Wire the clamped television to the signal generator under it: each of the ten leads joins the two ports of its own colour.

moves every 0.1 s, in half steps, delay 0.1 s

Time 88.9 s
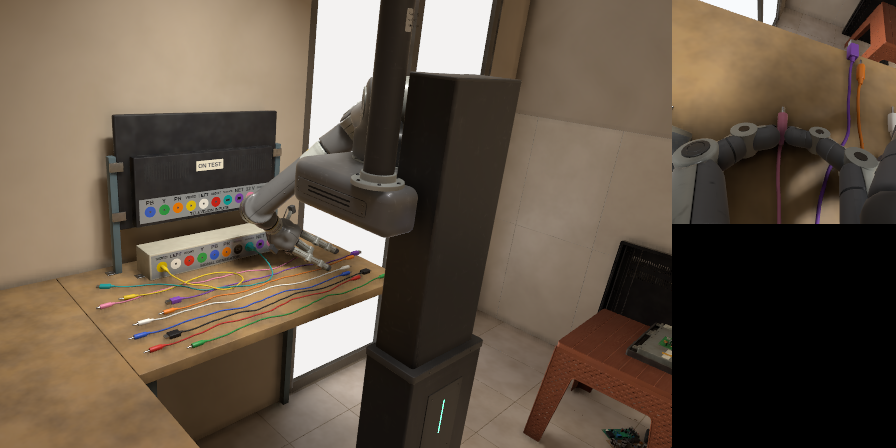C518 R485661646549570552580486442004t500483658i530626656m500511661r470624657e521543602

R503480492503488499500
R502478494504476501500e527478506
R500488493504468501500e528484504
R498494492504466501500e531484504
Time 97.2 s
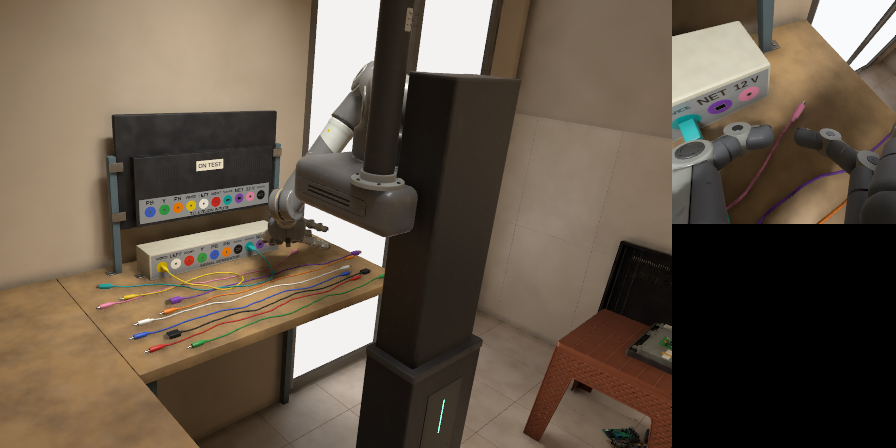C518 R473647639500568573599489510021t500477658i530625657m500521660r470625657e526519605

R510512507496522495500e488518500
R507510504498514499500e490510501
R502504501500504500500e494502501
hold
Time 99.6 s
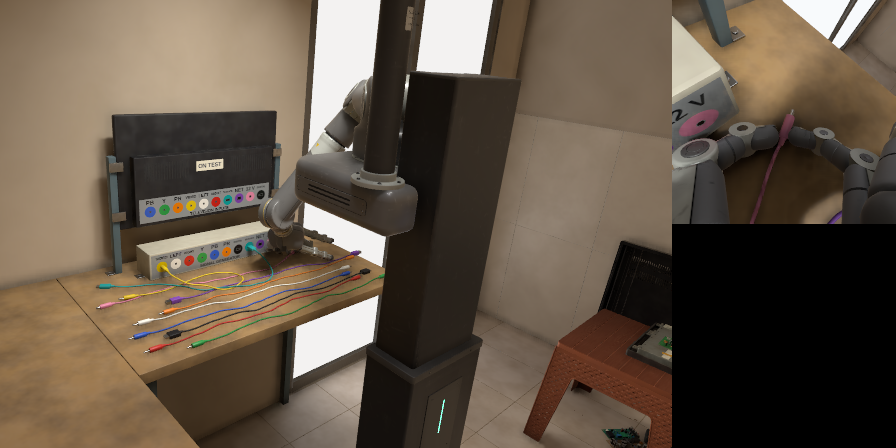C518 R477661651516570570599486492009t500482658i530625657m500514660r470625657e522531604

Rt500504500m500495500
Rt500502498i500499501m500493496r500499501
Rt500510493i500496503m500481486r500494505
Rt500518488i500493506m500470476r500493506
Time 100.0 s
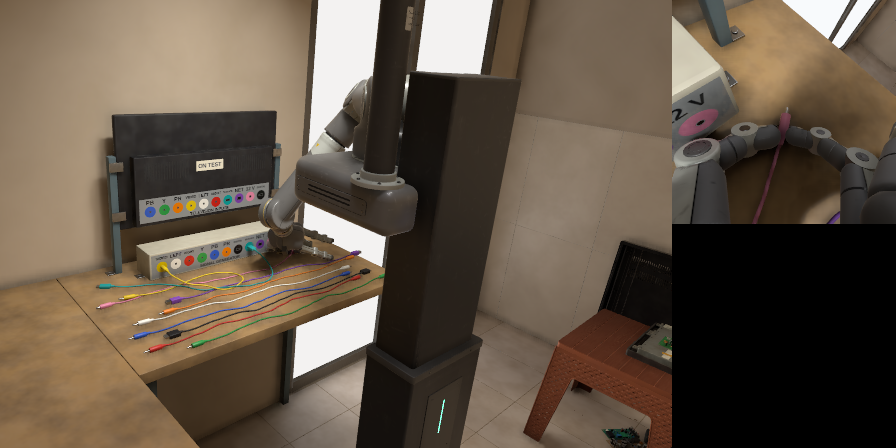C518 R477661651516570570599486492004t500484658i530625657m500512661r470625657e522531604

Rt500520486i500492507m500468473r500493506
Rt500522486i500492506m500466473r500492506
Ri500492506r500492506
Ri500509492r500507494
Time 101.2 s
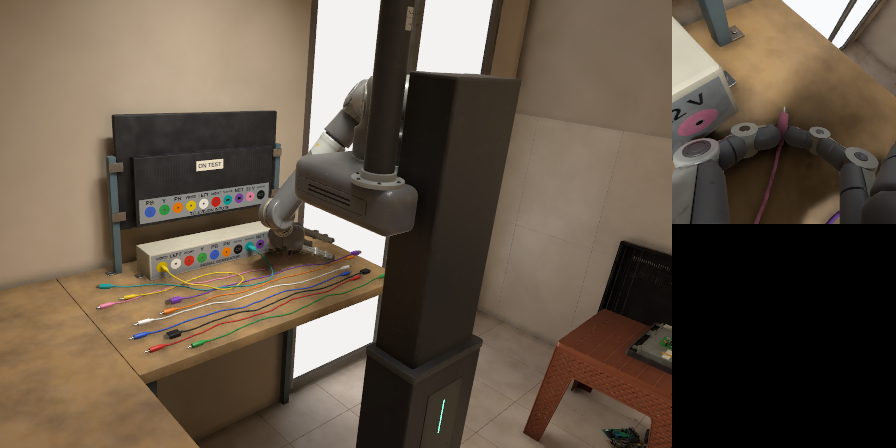C518 R477661651516570570599486492004t500484658i530626655m500511661r470628654e522531604

hold
R503492495500496500500
R504478491499490502500
R500474488501480503500
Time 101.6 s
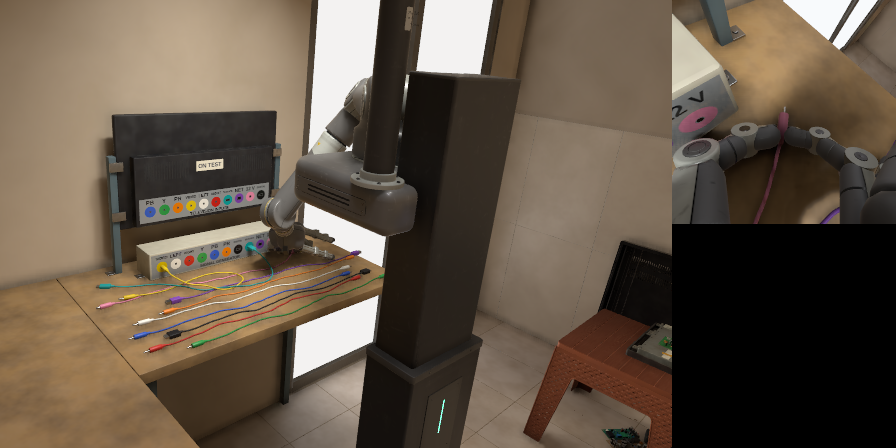C518 R478659650514570570599486494003t500484659i530626655m500511661r470626655e523530604

R501482484501472503500
R499490483499468504500e542478501
R495496485498468506500e540484500
R493496488498468506500e536484500
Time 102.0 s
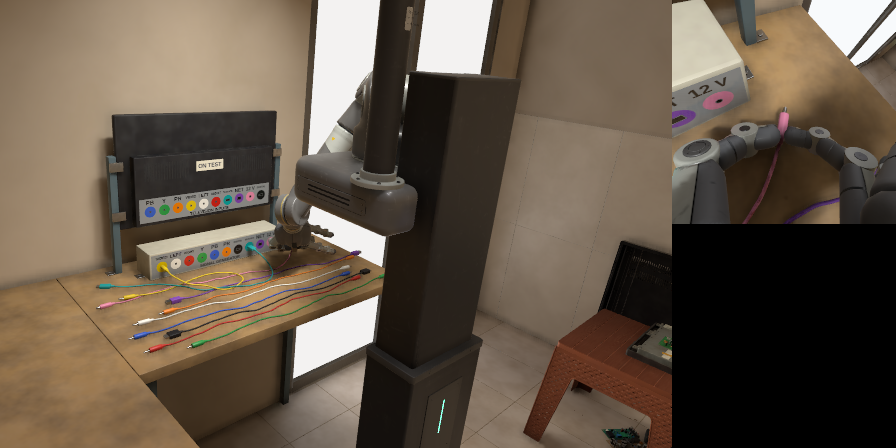C518 R477656647497570571598489515003t500484659i530626655m500510661r470626655e530523605

R489494491498466506500
R489492491498466506500
R490488493498468506500
R489484491497468505500
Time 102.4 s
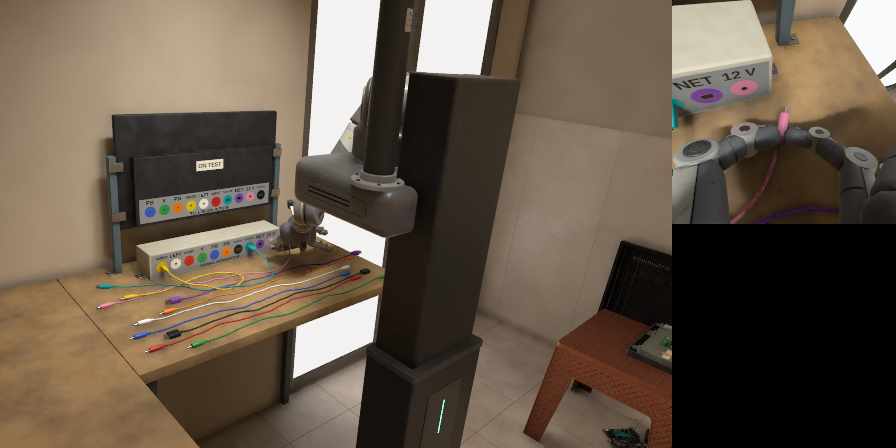C518 R474654645476570567592493540003t500484659i530626655m500510661r470626655e537520605

R489482488497466505500
R488482485496466507500
R487488487496468507500
R481504500497476505500
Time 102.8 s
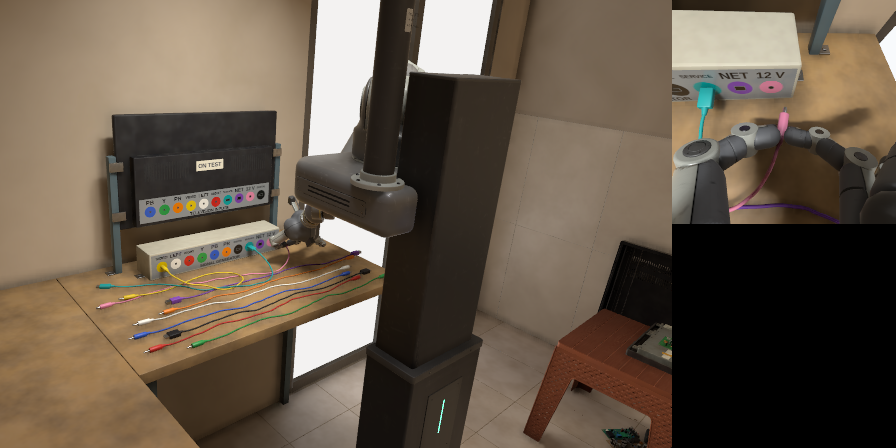C518 R471651642458571557579498562003t500484659i530626655m500510661r470626655e544514603

R476516511498484503500
R485514509499490502500
R495504504
hold
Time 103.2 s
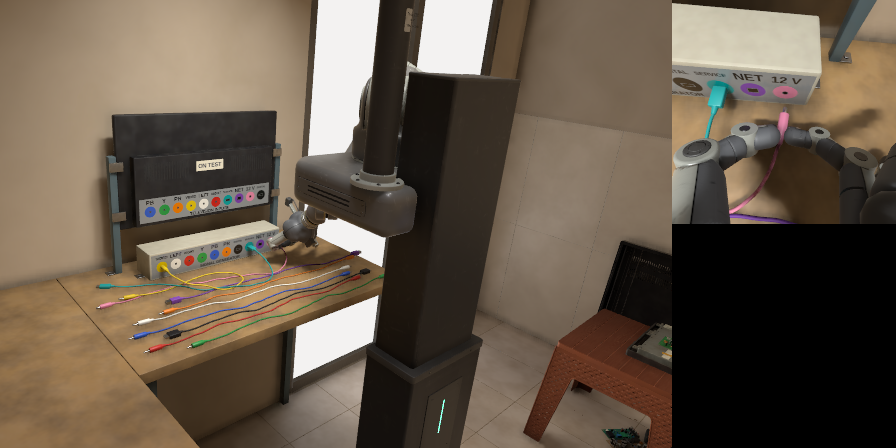C518 R468653643451571551571500570003t500484659i530626655m500510661r470626655e546516603

hold
R492500509499492502500
R487500516497484501500
R489500517498488499500
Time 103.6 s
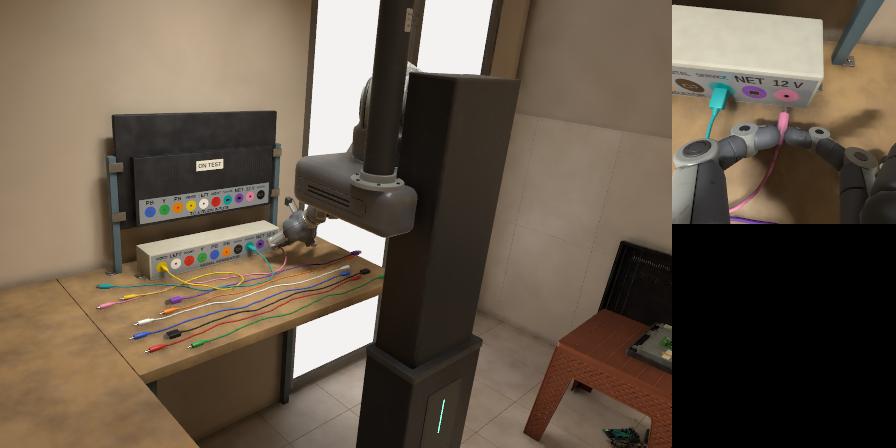C518 R466653644447571547567501574003t500484659i530626655m500510661r470626655e548517603

R490500512
R490500508
R493500507
R496498507
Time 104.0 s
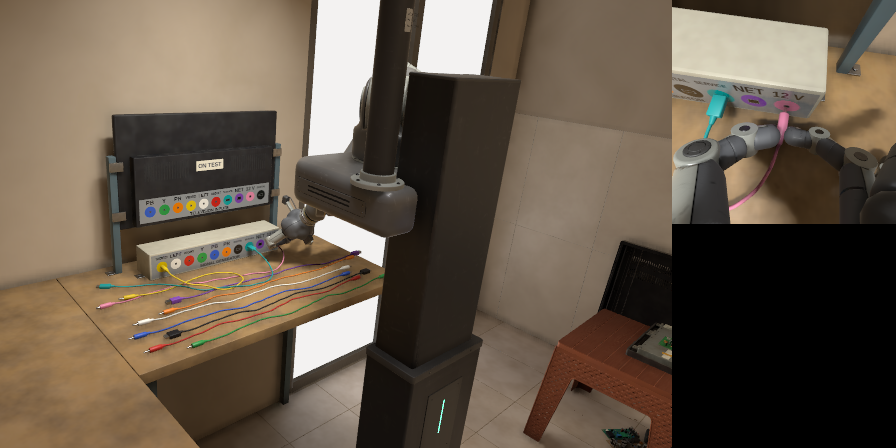C518 R464653646447571546566501575003t500484659i530626655m500510661r470626655e546517603

R497498505
R497500505
hold
hold
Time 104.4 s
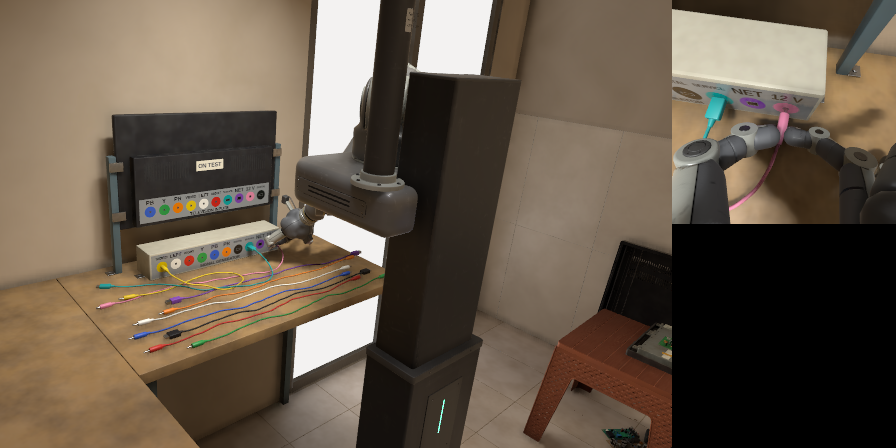C518 R464653647447571546566501575003t500483659i530626655m500510661r470626655e546517603

R496500507
R491500511
R490498512
R490498512
R490498512
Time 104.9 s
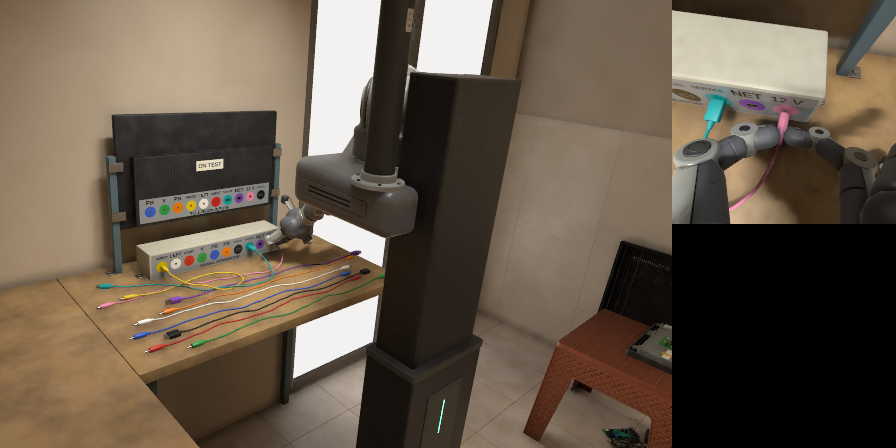C518 R463653647447571546566501575003t500483659i530626655m500510660r470626655e545517603

hold
hold
hold
R497500505t500517489m500474481
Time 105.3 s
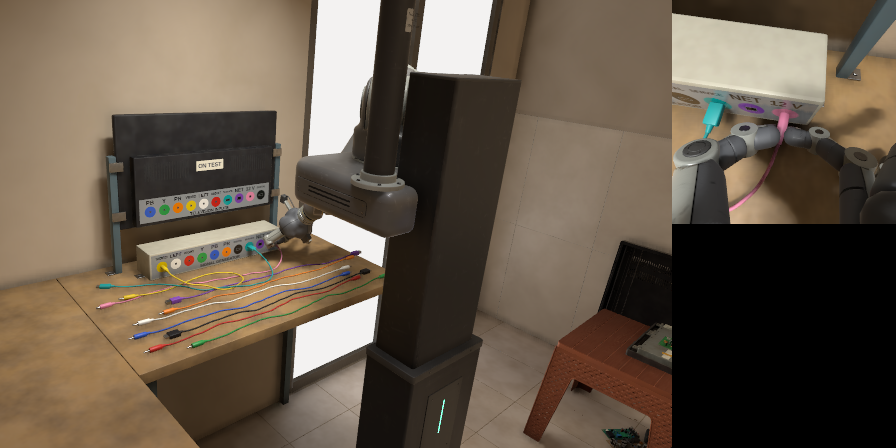C518 R462653648447571546566501575003t500483659i530626655m500510660r470626655e545517604

R499500502t500506497m500490495
Rt500499500m500501500
R500500500502500501500t500498500m500502500
R504502493507508504500t500496500m500504500
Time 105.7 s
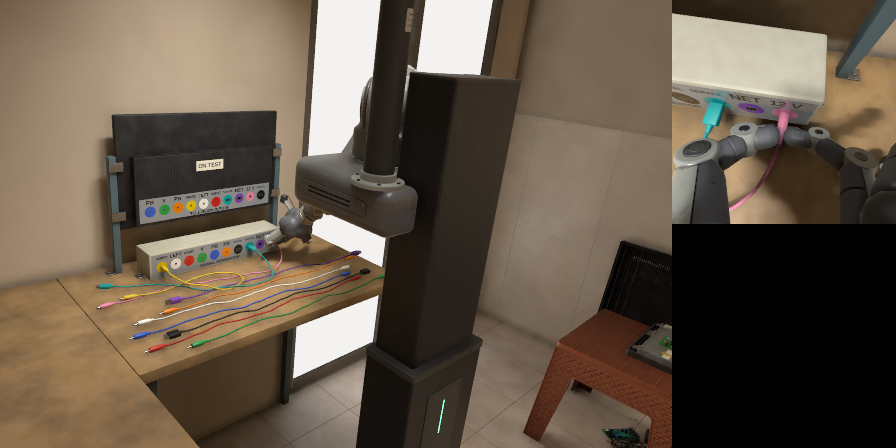C518 R463653648447571546566501575004t500483659i530626655m500510661r470626655e545517603

R509504487512516508500t500495500m500505500
R510508485514520507500t500497499i500499501m500506500r500499501
R509510487514518507500t500500499m500504500
R504506493509512504500
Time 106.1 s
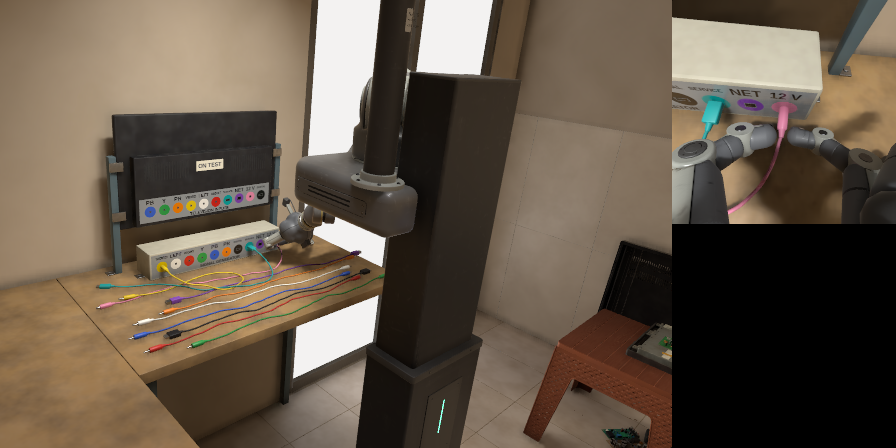C518 R464654646449565556573498568012t500479659i530626655m500515660r470626655e547522603

R501502498i500499501r500499501
Rt500501500
hold
Rt500505500m500495500
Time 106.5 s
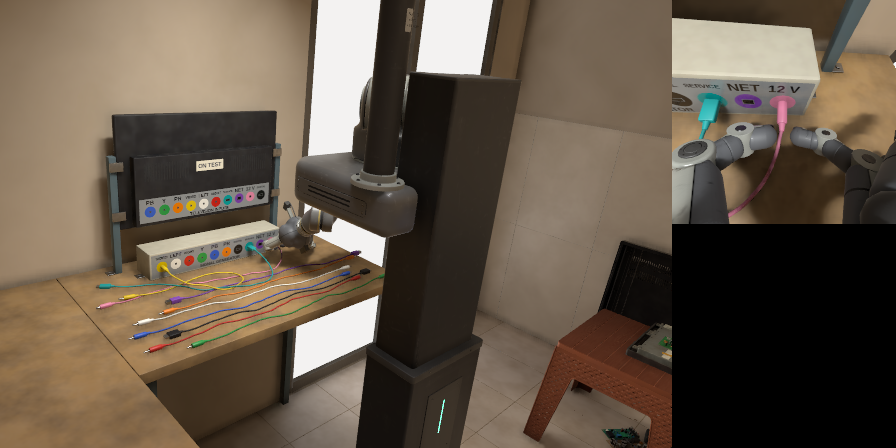C518 R465655645451562561576497564013t500480658i530625657m500517661r470625657e548526603

Rt500505500m500494500
Rt500505500
Rt500505499m500494499
Rm500494499
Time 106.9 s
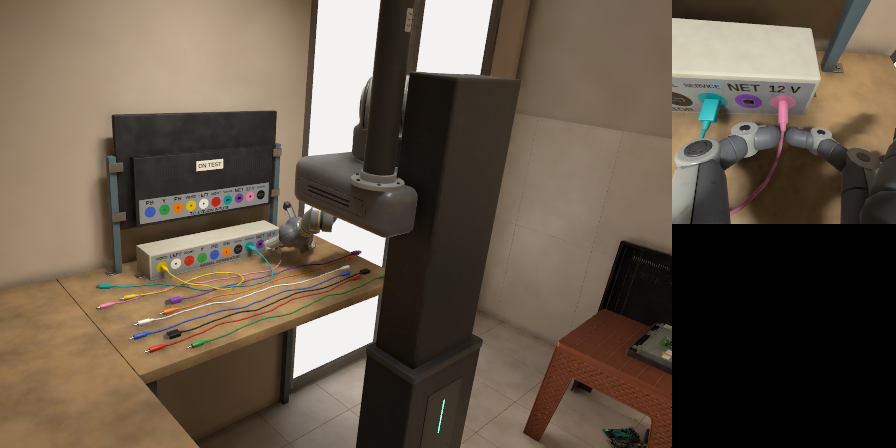C518 R465655645451562561576497564004t500485658i530625657m500512661r470625657e548526603

Rt500504500m500495500
Rt500504500m500494500
Rt500500499m500494499
Rt500508494i500497503m500486491r500498502
Rt500517488i500493506m500474480r500495505
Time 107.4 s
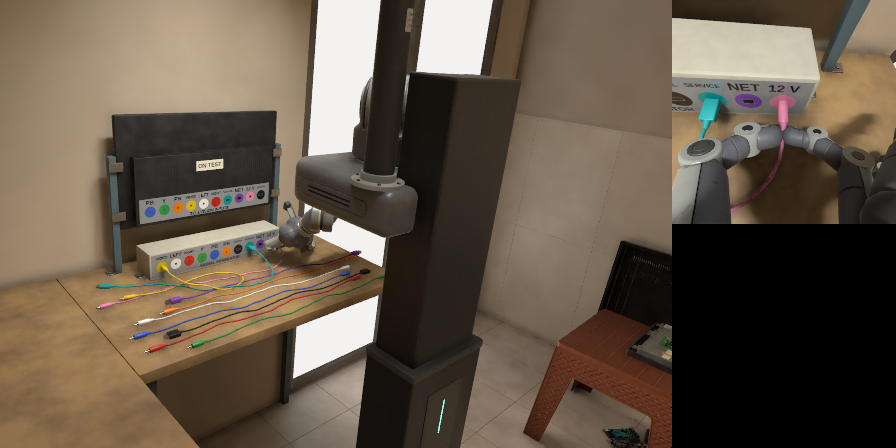C518 R465655645451562561576497564000t500486659i530625657m500508662r470625657e548526603

R497500501t500524483i500493506m500467471r500491508
R495500504i500492506r500491507
R490500508t500521485i500492506m500468473r500492506
R488500511t500521485i500492506r500492506
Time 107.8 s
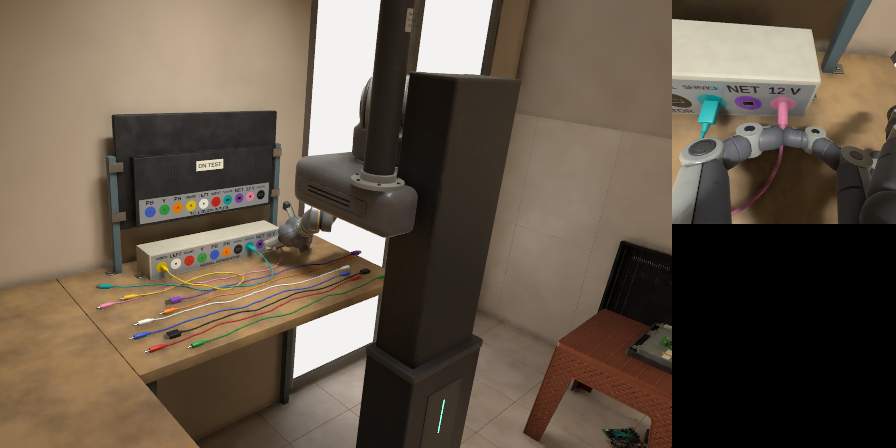C518 R464655646451562561576497564000t500489657i530617664m500506660r470616665e548526603

R487498516i500492505r500492505
R484498521i500492505r500492505
R479498525i500492505
Ri500492505r500493504
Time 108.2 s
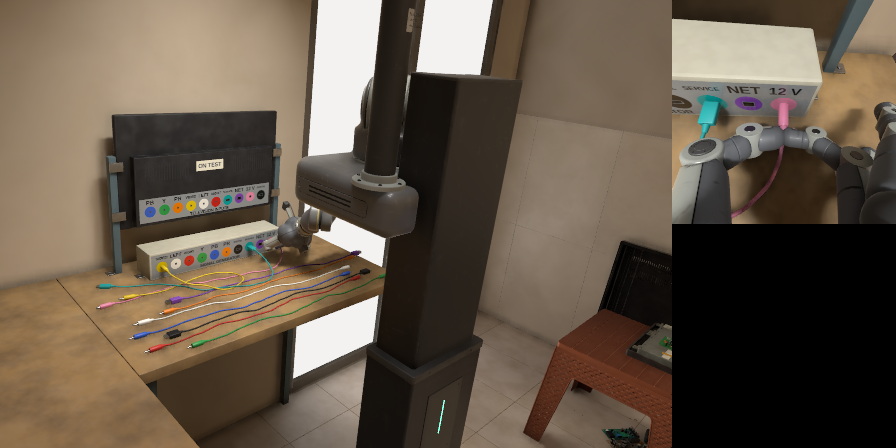C518 R464655646451562561576497564000t500489656i530607670m500506659r470607670e547527603

R481496526t500520487i500492504m500468475r500493504
Ri500495502
Ri500497501r500494503
R483498522i500498501m500468476r500496502
R491498513t500512492i500505497m500478484r500502499
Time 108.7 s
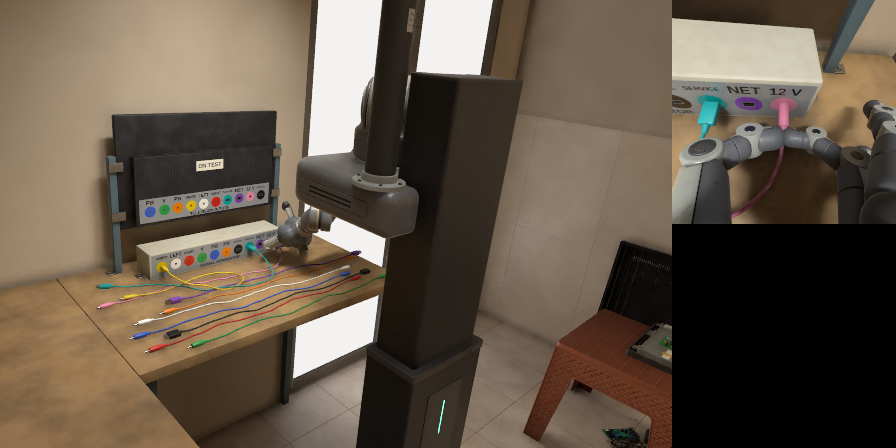C518 R464655646451562561576497565000t500489656i530598675m500507659r470604672e547527603

R501498503t500498499i500517490m500498496r500506497
R500498500t500487501m500514501r500518488
R500496500t500486502i500516489m500517501r500519486
R501488498t500486502i500514489m500517502
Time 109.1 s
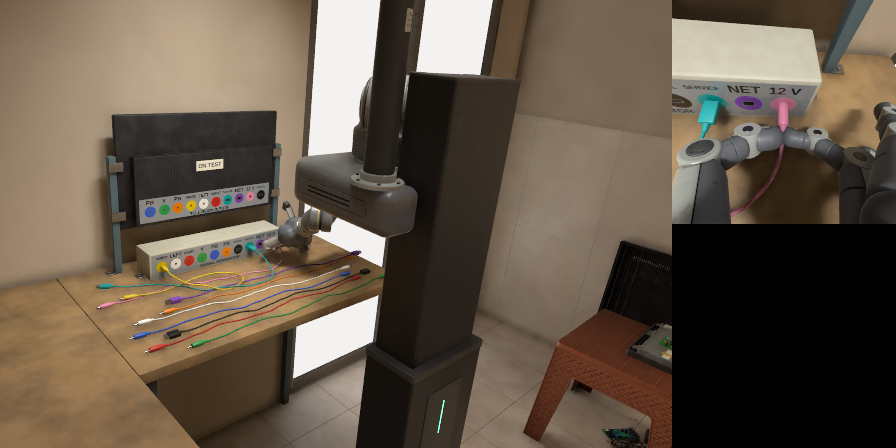C518 R464655646451562561576496565000t500486656i530611668m500510658r470610669e548527603

R507480493t500493501m500508501
R512470486t500498500m500502500r500503497
R514464485498502499500m500498500
R518464490493510496500
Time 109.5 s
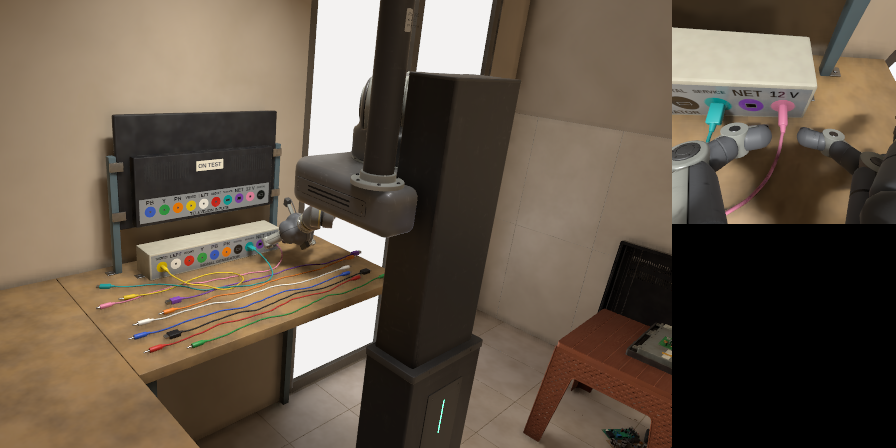C518 R465650644451562561576497564027t500474658i530624657m500524660r470624658e550522603

R522468495489520491500r500503497
R524476499488526490500
R528480501488530490500
R532486506488532490500
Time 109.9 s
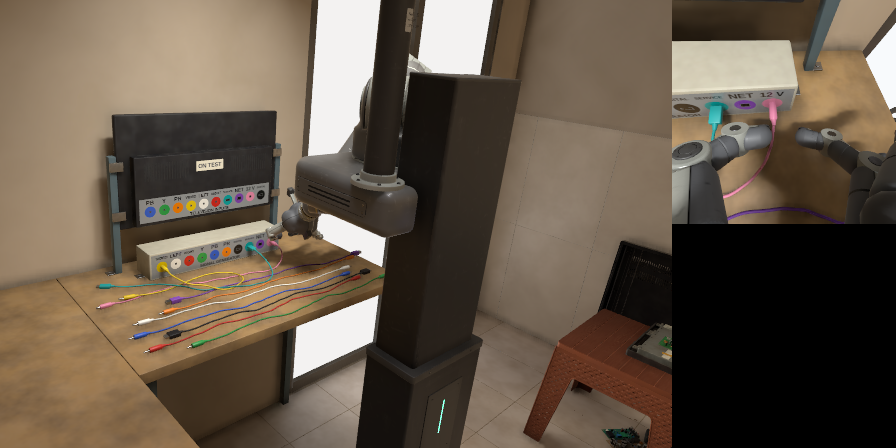C518 R472643643465569563586496552024t500475658i530624657m500522660r470622660e545509603

R534490510487532491500
R535492513486532493500
R536494514486530493500
R541498515486530493500
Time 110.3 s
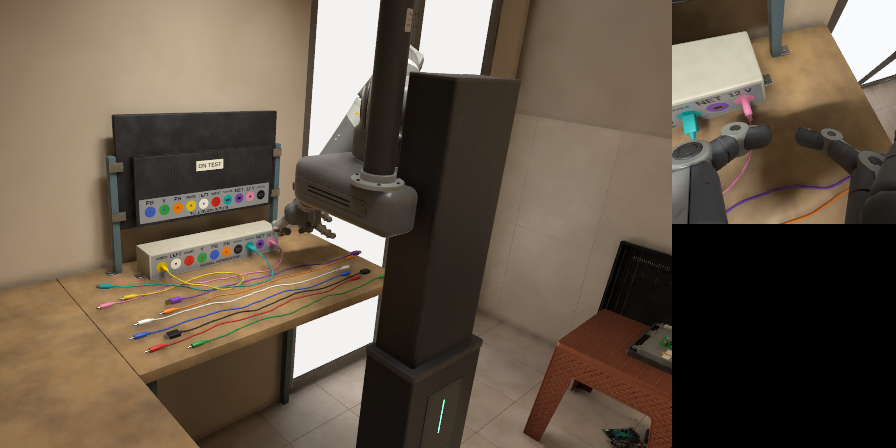C518 R479641645482576562594496533024t500475658i530624657m500522660r470622659e540502602

R541500517486532493500
R543500518484532495500
R544500517483530496500
R546502518483530496500
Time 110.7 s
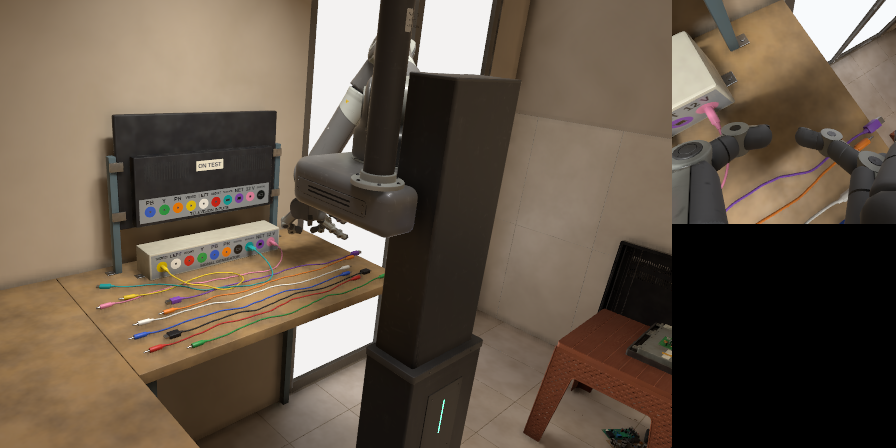C518 R488641648499583555599494510024t500475658i530624657m500522660r470622659e534496601

R546504518483530496500
R546502518484530499500e489490498
R547502516484530499500
R551504517484530499500
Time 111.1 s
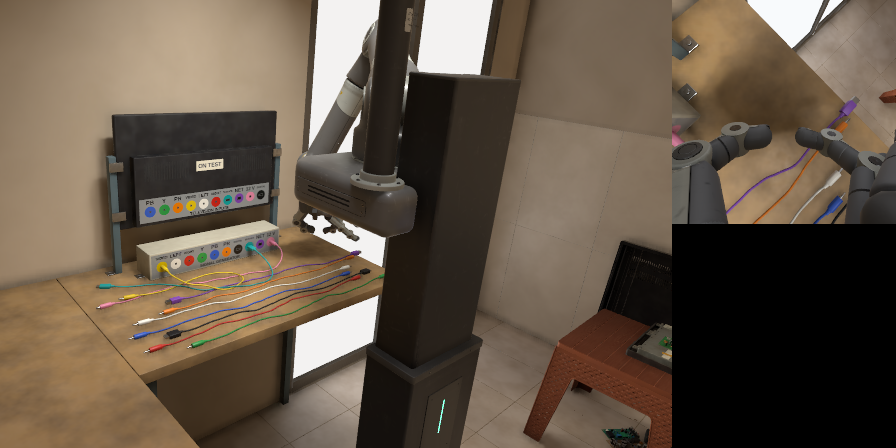C518 R499642652511590543599493488024t500475658i530624657m500522660r470622659e531492600

R547504516484530502500
R547504516483530503500
R548502515483530503500
R546502513485530505500
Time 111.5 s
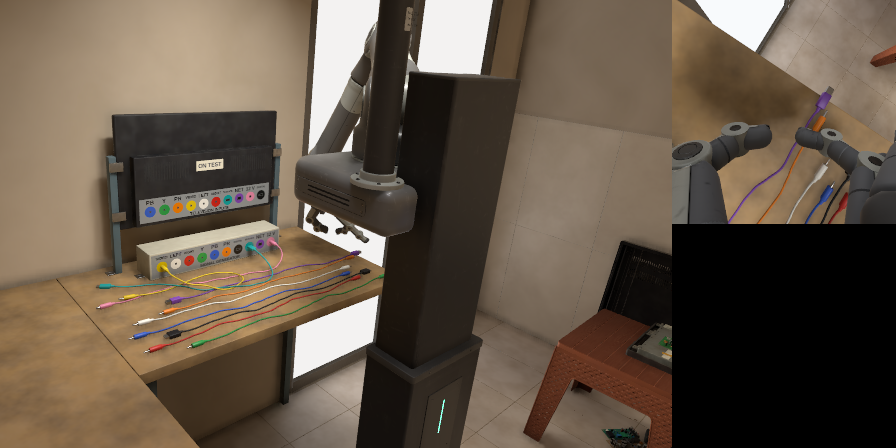C518 R510643655519594528594492466024t500475658i530624657m500522660r470622659e533492600

R543504511484530506500
R540504512486530507500
R540504512486530507500
R537502512486530507500
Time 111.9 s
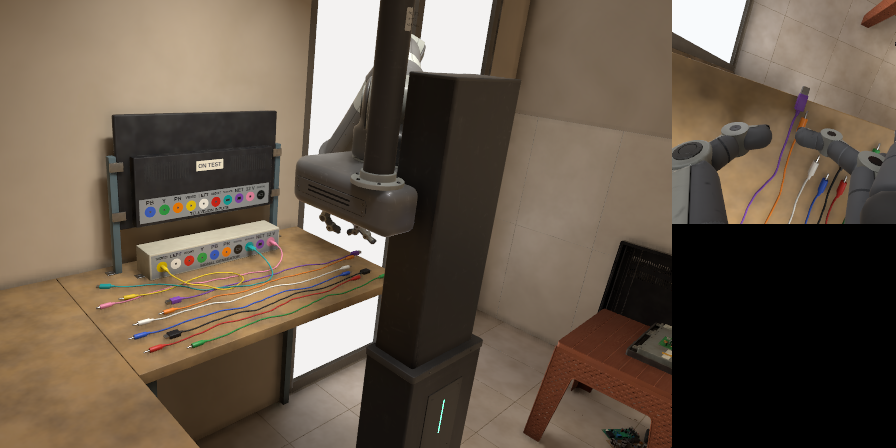C518 R520643658519597513584491446024t500475658i530624657m500522660r470622659e542497601

R534504510486530510500
R529506510488530511500
R526508508488530511500
R522514507489526510500
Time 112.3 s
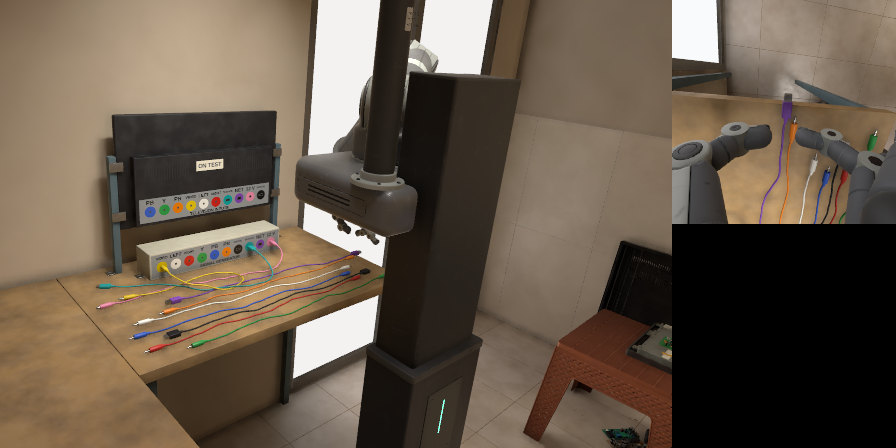C518 R527644660513599498570490429024t500475658i530624657m500522660r470622659e551505601

R518518505493520507500
R509512501495510504500
hold
R500500500
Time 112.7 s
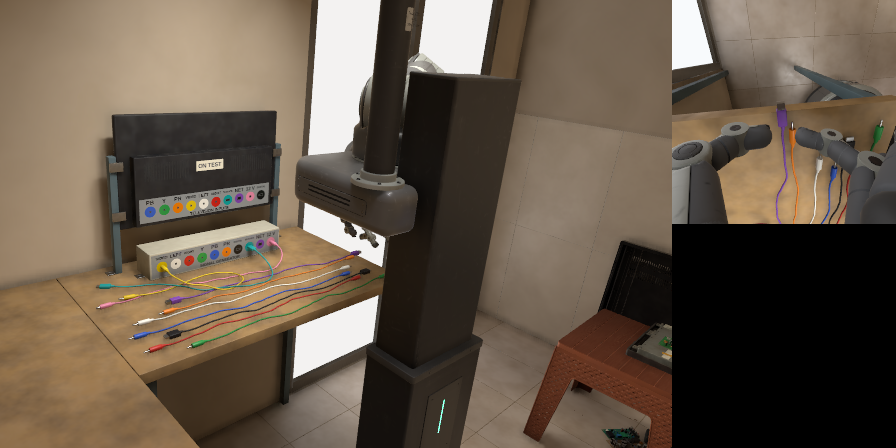C518 R531647661507599490559488420024t500475658i530624657m500522660r470622659e555512601

hold
R500504500
R497522493502492501500
R494544487503484499500
